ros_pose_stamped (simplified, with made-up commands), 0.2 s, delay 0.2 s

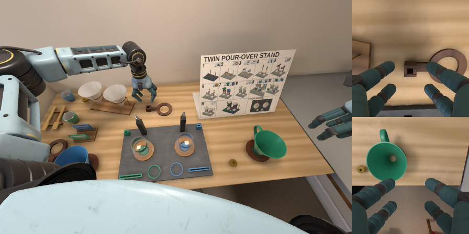R 362 -381 1020, 0 0 -100, 30 -95 0, 40, tips 19 -28 131, 19 28 131, -19 29 131, -19 -28 131. L 502 245 867, -1 0 -100, 23 -97 -1, 41, tips 18 29 131, 19 -29 131, -19 -29 131, -19 29 131. Base. Head 12 57. Camera 122 13 1335, 53 11 -84, 20 -98 0
right_pose: {position: {x: 0.3620, y: -0.3806, z: 1.0198}, orientation: {x: -0.988, y: -0.152, z: -0.002, w: 0.001}}
right_gripper: {position: 0.0396}
right_thumb: {thumb_x: 0.0186, thumb_y: -0.0279, thumb_z: 0.1310}
right_index: {index_x: 0.0186, index_y: 0.0279, index_z: 0.1311}
right_middle: {middle_x: -0.0186, middle_y: 0.0286, middle_z: 0.1308}
right_ring: {ring_x: -0.0186, ring_y: -0.0281, ring_z: 0.1309}
left_pose: {position: {x: 0.5016, y: 0.2446, z: 0.8668}, orientation: {x: -0.993, y: -0.117, z: 0.005, w: 0.003}}
left_gripper: {position: 0.0413}
left_thumb: {thumb_x: 0.0183, thumb_y: 0.0288, thumb_z: 0.1309}
left_index: {index_x: 0.0186, index_y: -0.0287, index_z: 0.1310}
left_middle: {middle_x: -0.0186, middle_y: -0.0289, middle_z: 0.1312}
left_ring: {ring_x: -0.0186, ring_y: 0.0287, ring_z: 0.1313}
base: {forward: 0.0000, left: 0.0000, turn_left: 0.000}
head: {pan: 0.202, tilt: 1.001}

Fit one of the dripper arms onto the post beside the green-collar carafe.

right_pose: {position: {x: 0.3618, y: -0.3806, z: 1.0198}, orientation: {x: -0.988, y: -0.152, z: -0.002, w: 0.001}}
right_gripper: {position: 0.0398}
right_index: {index_x: 0.0186, index_y: 0.0280, index_z: 0.1311}
right_ring: {ring_x: -0.0186, ring_y: -0.0282, ring_z: 0.1309}
left_pose: {position: {x: 0.5024, y: 0.2452, z: 0.8583}, orientation: {x: -0.993, y: -0.117, z: 0.001, w: 0.002}}
left_gripper: {position: 0.0417}
left_thumb: {thumb_x: 0.0183, thumb_y: 0.0287, thumb_z: 0.1309}
left_index: {index_x: 0.0186, index_y: -0.0282, index_z: 0.1309}
left_middle: {middle_x: -0.0186, middle_y: -0.0287, middle_z: 0.1310}
left_ring: {ring_x: -0.0186, ring_y: 0.0289, ring_z: 0.1313}
base: {forward: -0.0001, left: 0.0002, turn_left: 0.000}
